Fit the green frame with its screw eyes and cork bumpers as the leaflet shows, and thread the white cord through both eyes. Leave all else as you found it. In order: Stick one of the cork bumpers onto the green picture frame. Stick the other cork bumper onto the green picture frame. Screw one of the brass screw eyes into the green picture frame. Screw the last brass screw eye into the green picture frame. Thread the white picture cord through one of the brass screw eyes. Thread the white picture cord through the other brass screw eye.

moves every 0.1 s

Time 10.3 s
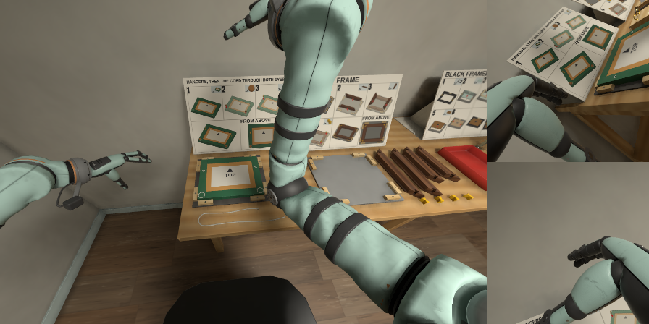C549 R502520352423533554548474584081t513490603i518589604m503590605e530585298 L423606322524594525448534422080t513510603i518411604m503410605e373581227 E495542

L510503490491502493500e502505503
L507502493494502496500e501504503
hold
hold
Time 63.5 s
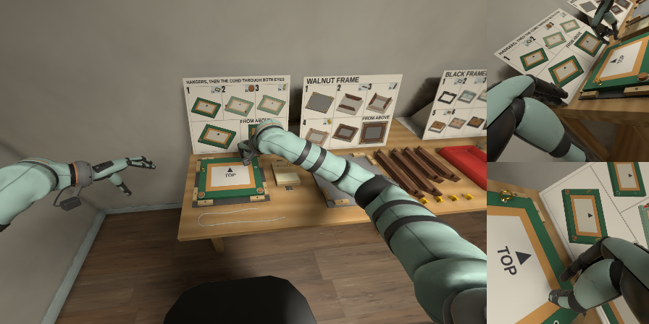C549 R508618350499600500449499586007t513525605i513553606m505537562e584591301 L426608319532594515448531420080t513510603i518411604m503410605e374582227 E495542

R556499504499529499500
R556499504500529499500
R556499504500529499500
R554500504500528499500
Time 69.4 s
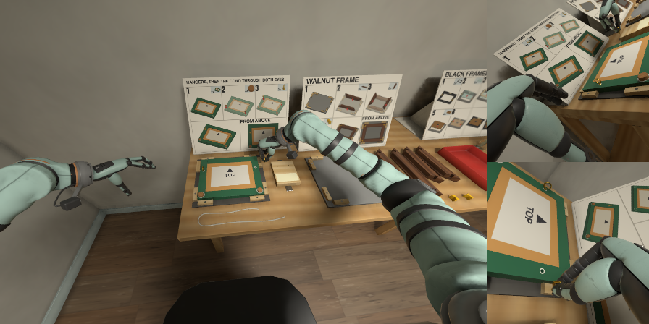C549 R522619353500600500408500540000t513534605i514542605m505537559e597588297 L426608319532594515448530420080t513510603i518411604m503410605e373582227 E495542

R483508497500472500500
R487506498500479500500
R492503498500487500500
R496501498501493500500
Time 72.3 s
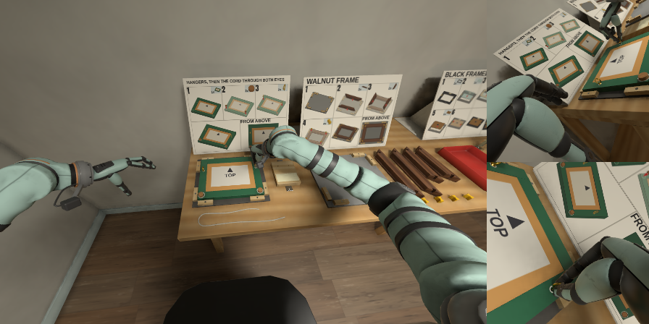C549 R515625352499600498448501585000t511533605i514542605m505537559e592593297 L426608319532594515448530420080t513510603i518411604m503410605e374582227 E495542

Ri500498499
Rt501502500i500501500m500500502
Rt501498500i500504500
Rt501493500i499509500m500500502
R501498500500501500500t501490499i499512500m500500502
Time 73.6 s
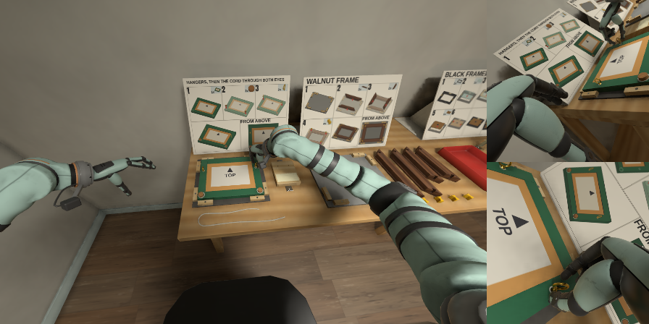C549 R515625352500600499439501579010t512523604i513556605m505537563e593592297 L426608319532594515448530420080t513510603i518411604m503410605e374582227 E495542

R501498499500479500500
R501498499501477500500
R501499499501479501500
R501499499500483501500
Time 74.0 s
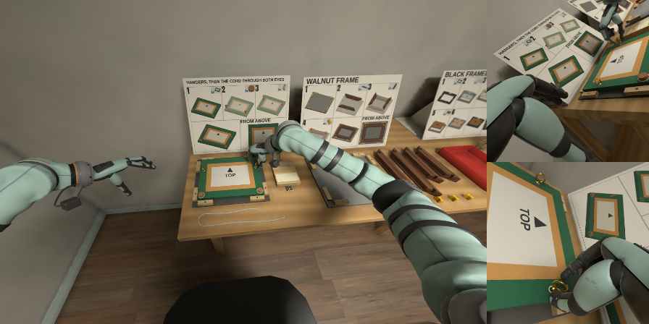C549 R515625352500600500417500556010t512523604i513556605m505537563e594590297 L426608319532594515448530420080t513510603i518411604m503410605e374582227 E495542

R501498499500490500500
R501498499
hold
R501499499500500500500
hold
R501498498
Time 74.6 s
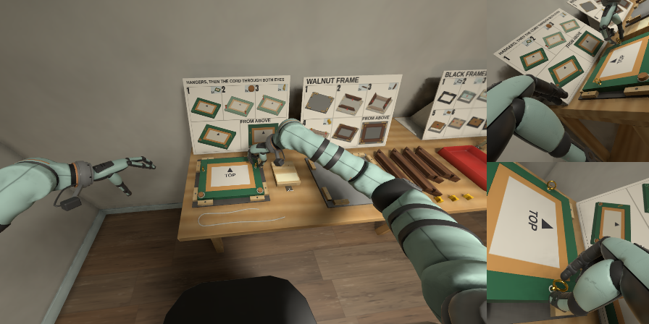C549 R515625352500600500412500548010t512523604i513556605m505537563e594590297 L426608319532594515448530420080t513510603i518411604m503410605e373582227 E495542

R503496496
R506494495500500499500
R507495499500499499500
R507497502
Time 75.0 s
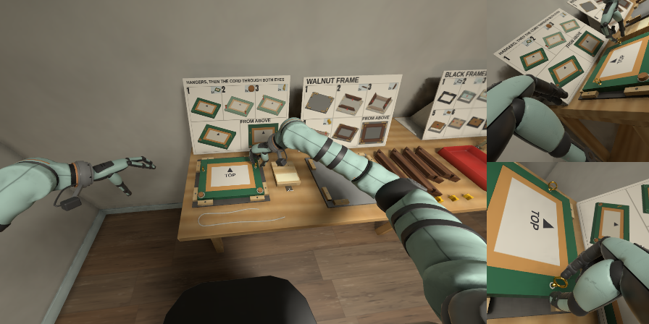C549 R517623351501600500412501547010t512523604i513556605m505537563e595589297 L426608319532594515448530420080t513510603i518411604m503410605e373582227 E495542

R508498502500498500500
R508499500
R509499497500499500500e504504496
R508499494500498500500
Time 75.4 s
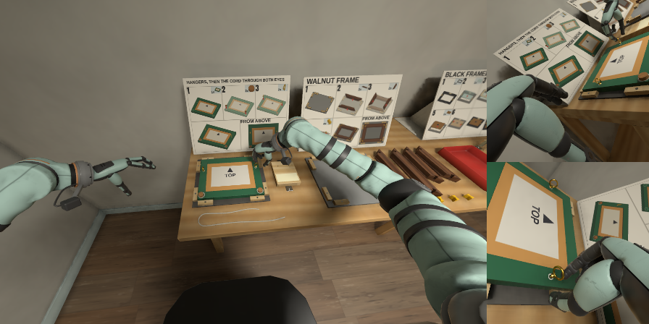C549 R520623351501600500411501545011t512523604i513557606m505537563e597589296 L426608319532594515448530420080t513510603i518411604m503410605e374582227 E495542

R506499491i499498500
R503498490500498500500i499497500
R498499490i500497500
R494499492500498500500i500498499
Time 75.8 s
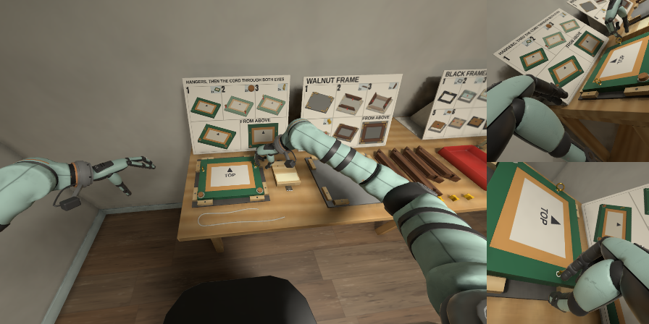C549 R521623348501600500410501543010t512523604i512555606m505537563e599589295 L426608319532594515448530420080t513510603i518411604m503410605e373582227 E495542

R491499496
R491499499500498500500
R493499503i500501500
R494499505500498501500i500502501
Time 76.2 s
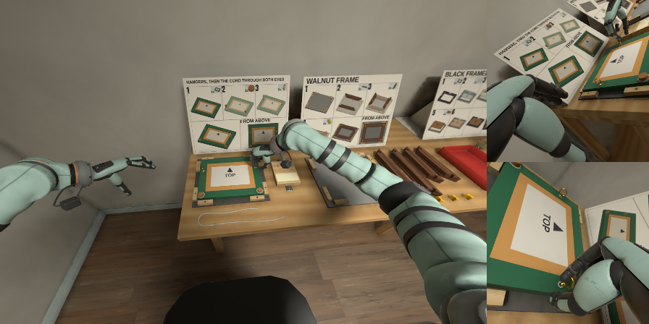C549 R518623348501600500409501541009t512523604i513553604m505537563e596590296 L426608319532594515448530420080t513510603i518411604m503410605e373582227 E495542

R497499507i500503501
R500499507500499500500
R503499507500498500500i499504501
R505499506
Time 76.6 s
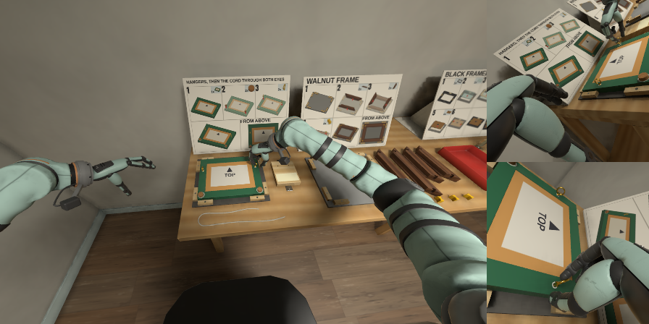C549 R517624351500600499408500538010t512523604i513554605m505537563e594589297 L426608319532594515448530420080t513510603i518411604m503410605e374582227 E495542

R508498503501499500500
R510498501501498500500
R510499498
R509499495500499500500
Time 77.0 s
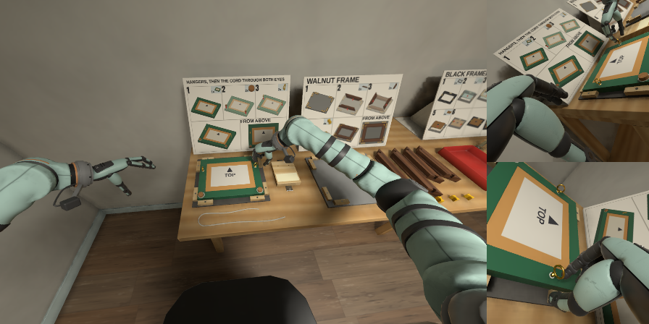C549 R520624352500600500407500536012t512523604i512559606m505537563e596589297 L426608319532594515448530420080t513510603i518411604m503410605e374582227 E495542

R506499492500498500500i500497499
R503499490
R499499490500499500500
R495499491499498500500i500498499
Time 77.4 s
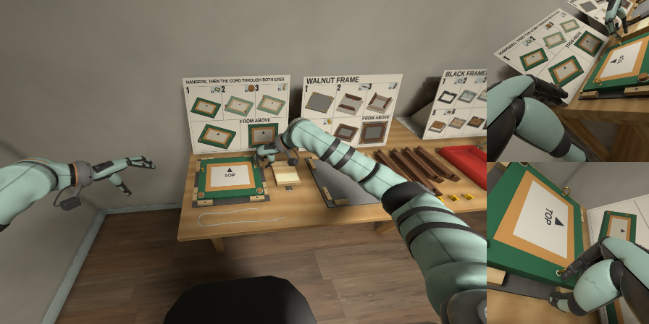C549 R521624349500600500406500534010t512523604i512556605m505537563e598589295 L426608319532594515448530420080t513510603i518411604m503410605e373582227 E495542

R492499495i500499500
R491499499500498500500
R492499502
R494499504500498500500i500502501
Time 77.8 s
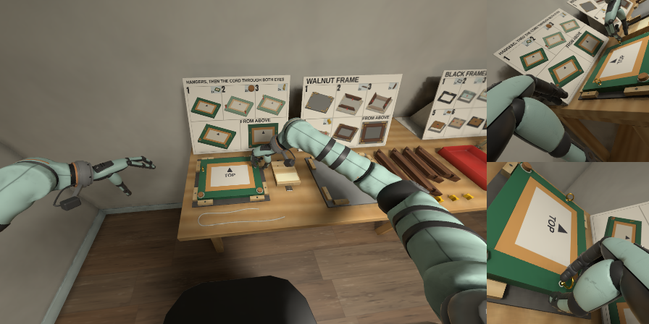C549 R518624348500600500405500532009t512523604i513553605m505537563e596590297 L426608319532594515448530420080t513510603i518411604m503410605e373582227 E495542

R496499506500498500500i500503500
R499499507i500503500
R502498507501499500500
R505498506501498500500
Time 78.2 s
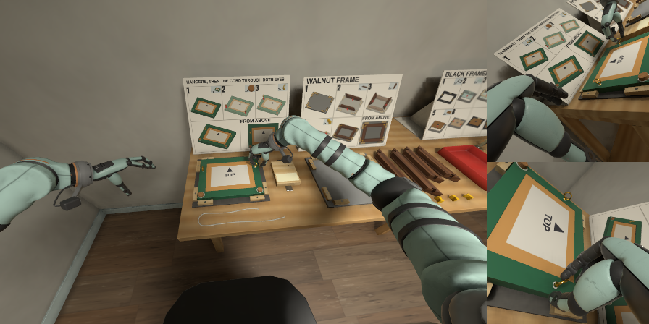C549 R517624351500600500404500529010t512523604i513555605m505537563e593589298 L426608319532594515448530420080t513510603i518411604m503410605e374582227 E495542

R507499504500498500500i499502501
R509499502500498500500
R510499499
R510499496500499500500i500498500
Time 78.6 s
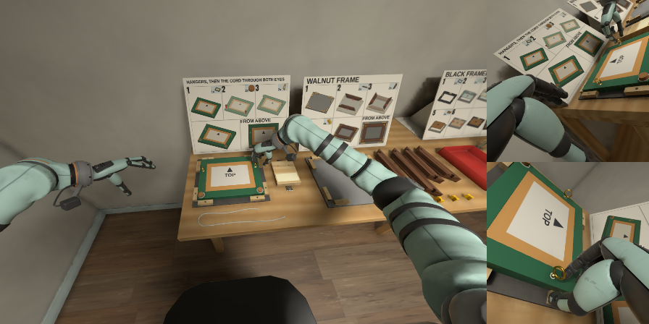C549 R520624352500600500404500527012t512523604i512559606m505537563e594589298 L426608319532594515448530420080t513510603i518411604m503410605e374582227 E495542

R508499493500498500500i500496499
R505499491
R500499490500499500500i501495499
R496499490500498500500
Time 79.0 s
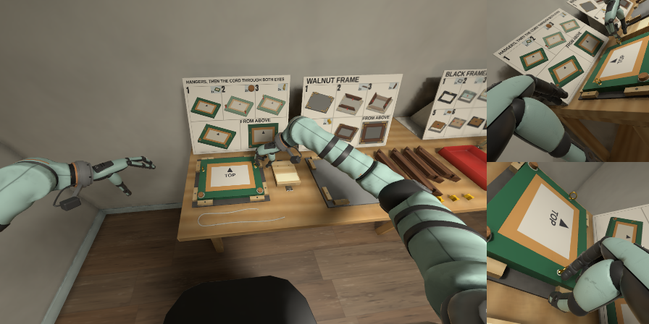C549 R522624349500600500403500525010t512523604i512555605m505537563e597589296 L426608319532594515448530420080t513510603i518411604m503410605e373582227 E495542

R493499493500498500500
R491499497500498500500
R491498501500498500500
R493499504i499502500
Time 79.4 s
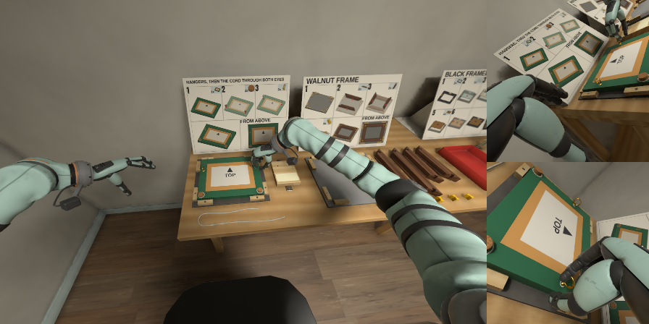C549 R519624348500600500402500522009t512523604i513552605m505537563e595589297 L426608319532594515448530420080t513510603i518411604m503410605e373582227 E495542

R496499506500499500500i499503501
R498498506500498500500i499505501
R501499507500498500500
R503499507
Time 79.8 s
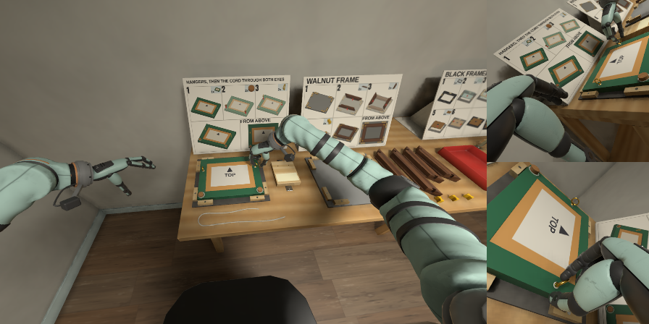C549 R517624351501600500402501519010t512523604i513555605m505537563e592589299 L426608319532594515448530420080t513510603i518411604m503410605e373582227 E495542

R506498505500499500500i500503500
R509498503501498500500
R510499500
R510499497500498500500i500498500
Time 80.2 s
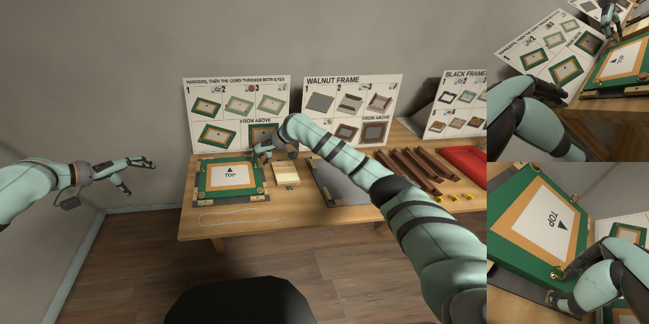C549 R520624353501600500402501517012t512523604i513559606m505537563e593588299 L426608319532594515448530420080t513510603i518411604m503410605e374582227 E495542

R508499494i500497500
R506499491500498500500i500496500
R502499490i500495499
R497499489500498500500i501494499
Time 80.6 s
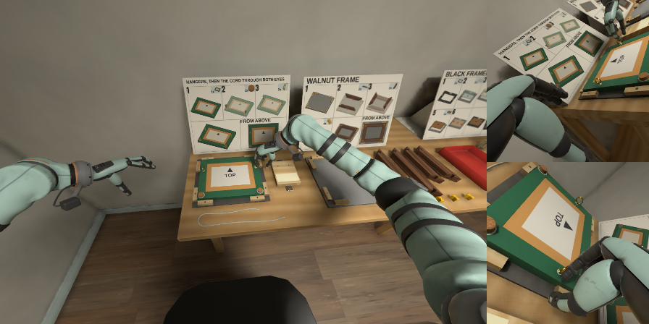C549 R522624350501600500401501515011t512523604i512556606m505537563e595589297 L426608319532594515448530420080t513510603i518411604m503410605e373582227 E495542

R494499492
R492499496500498500500
R490499498
R492498501500498500500
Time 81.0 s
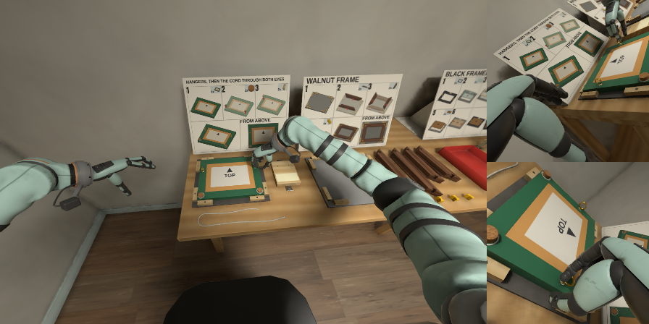C549 R519625349501600500401501512009t512523604i513552605m505537563e594589298 L426608319532594515448530420080t513510603i518411604m503410605e373582227 E495542

R495499504
R497499506500498501500i500503501
R499499507
R501499507500497500500i499506501
